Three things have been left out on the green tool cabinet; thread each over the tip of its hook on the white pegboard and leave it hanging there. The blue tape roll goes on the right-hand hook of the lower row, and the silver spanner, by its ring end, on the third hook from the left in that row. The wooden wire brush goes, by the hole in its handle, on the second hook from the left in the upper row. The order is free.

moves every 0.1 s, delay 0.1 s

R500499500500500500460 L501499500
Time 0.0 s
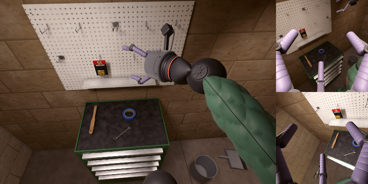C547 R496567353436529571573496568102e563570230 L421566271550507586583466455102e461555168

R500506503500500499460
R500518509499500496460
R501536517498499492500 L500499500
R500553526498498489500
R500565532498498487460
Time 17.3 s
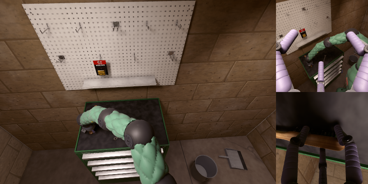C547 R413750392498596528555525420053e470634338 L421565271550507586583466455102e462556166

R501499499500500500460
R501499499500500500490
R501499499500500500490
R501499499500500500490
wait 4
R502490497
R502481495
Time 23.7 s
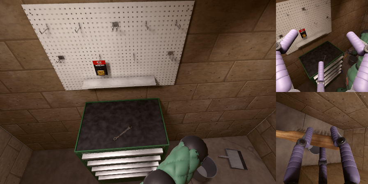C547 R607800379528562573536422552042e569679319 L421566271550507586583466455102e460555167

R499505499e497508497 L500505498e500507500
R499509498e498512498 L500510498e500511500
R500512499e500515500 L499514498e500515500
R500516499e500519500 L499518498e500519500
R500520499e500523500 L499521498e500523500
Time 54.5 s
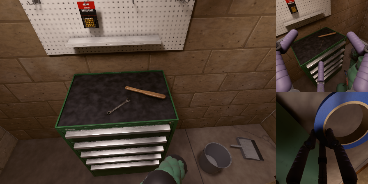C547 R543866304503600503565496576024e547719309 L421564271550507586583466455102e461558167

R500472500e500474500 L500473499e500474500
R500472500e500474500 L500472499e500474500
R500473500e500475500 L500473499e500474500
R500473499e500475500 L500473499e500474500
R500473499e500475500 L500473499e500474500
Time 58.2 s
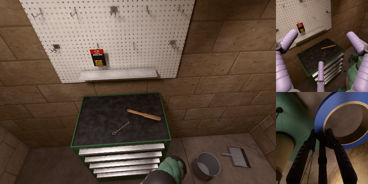C547 R543866304503600503565496576024e547717308 L421565271550507586583466455102e461556167

R499473499e500475500 L500474499e500475500
R500473499e500475500 L500473499e500475500
R500474500e500475499 L500474499e500475501
R501473500e499474499 L500473499e500474500
R500476500e498477497 L501476498e500474501
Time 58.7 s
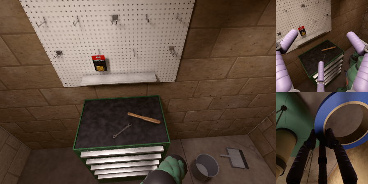C547 R543866304503600503565496576024e547718308 L421565271550507586583466455102e461557167

R500481499e495482494 L500482498e501477501
Re496491495
L500496499
hold
hold
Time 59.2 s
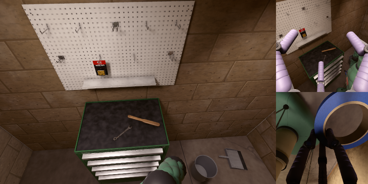C547 R543868304503600503565496576024e545720307 L421567271550507586583466455102e461557168

hold
hold
R504486501502499500500
R509472502504497500500
R516454505507496500500
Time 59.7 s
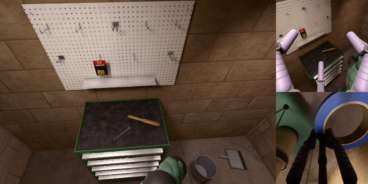C547 R544864305503600505564494577024e548717309 L421566271550507586583466455102e461557168

R519443506509495500500
R521433507511494500500
R521427509512493501500
R521422511512492501500
R520421513512492501500
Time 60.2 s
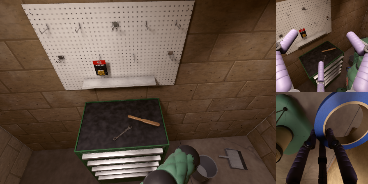C547 R551841307502598518558484580024e563700315 L421566271550507586583466455102e461557168

R519420515512492500500
R517420517513493500500
R515420519513493500500
R514420521513493500500
R512421523513492500500
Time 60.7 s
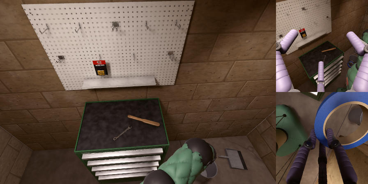C547 R559808314500594534550471582024e579673317 L421566271550507586583466455102e461557168

R511421525512492499500
R509421527512492500500
R508421529513493499500
R507422532513493499500
R505423533513493499500
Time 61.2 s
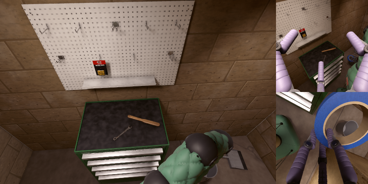C547 R563776325496587549541457580024e585645318 L421566271550507586583466455102e461557168

R504423536513493499500
R502424537512493499500
R500425539512494499500
R500426541512494499500
R498427543513494498500
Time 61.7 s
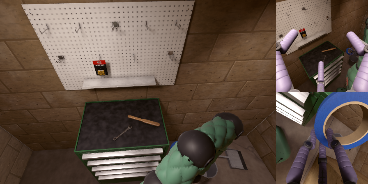C547 R564743342492577563532442575024e580611320 L421566271550507586583466455102e461557168

R498427544513494498500
R497428546513494498500
R496429547512495498500
R495431549512495497500
R495432549512496497500
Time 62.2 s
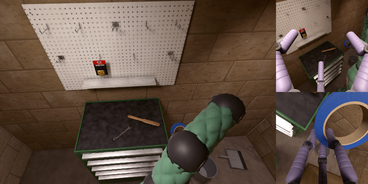C547 R563717359490567573526430567024e570591320 L421566271550507586583466455102e461557168

R494433550512496497500
R494434552512496497500
R494436553512496496500
R494437554511497495500
R494438555511497495500
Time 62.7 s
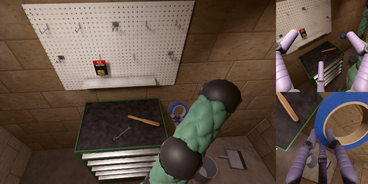C547 R560691380488555583518419556024e556573316 L421566271550507586583466455102e461557168

R493438557511498495500
R493440558511498495500
R494441559511498494500
R494442559511498494500
R495443560511499493500
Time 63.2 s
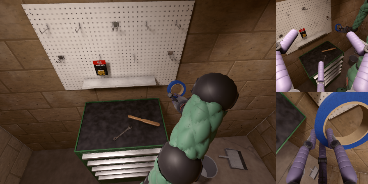C547 R557667405490543589510411544024e547564312 L421566271550507586583466455102e461557168

R495444561511499493500
R495446561510500492500
R496452555509500493500
R497461544507500494500
R499474528505500496500
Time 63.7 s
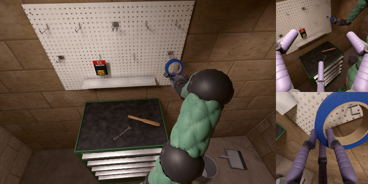C547 R555645430493532595501405532024e544562314 L421566271550507586583466455102e461557167

R500486513
hold
R500497499501500500500
hold
hold
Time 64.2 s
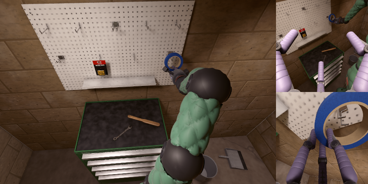C547 R555641436493529596498404529024e544563315 L421566271550507586583466455102e461557167

hold
hold
R501497496
hold
hold
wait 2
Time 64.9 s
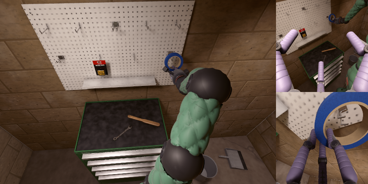C547 R555641435493529596498404528024e544563315 L421566271550507586583466455102e461557167

R504502498
R508506499
R510509506502499500500
R509509513504499500500
R505506521506500501500
R501503524507500501500
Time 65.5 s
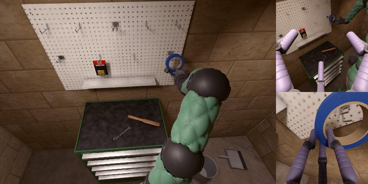C547 R558644438492526596498404526024e546567321 L421566271550507586583466455102e461557168

R498501525508500501500
R498501524507500500500
R498503522507500500500
R499505521506500500500
R499507519506500501500
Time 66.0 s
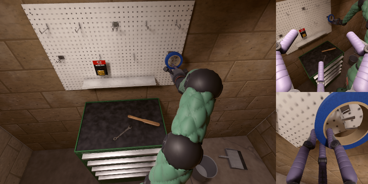C547 R557646449492517598499401517024e548575329 L421566271550507586583466455102e461557167

R499508517505500501500
R499508512505501500500
R499509507504501500500
R499510503503500500500
R500510502503500500500
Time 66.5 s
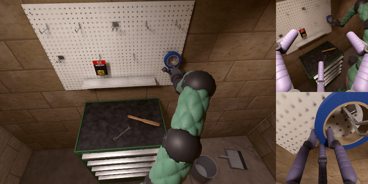C547 R557651455493511599500401511024e549581335 L421566271550507586583466455102e461557167

R500510501
R500508500
hold
hold
hold
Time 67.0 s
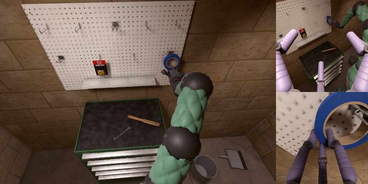C547 R556654456492508599499400508024e549584338 L421566271550507586583466455102e461557167

R500499498500500500526
hold
hold
hold
hold
hold
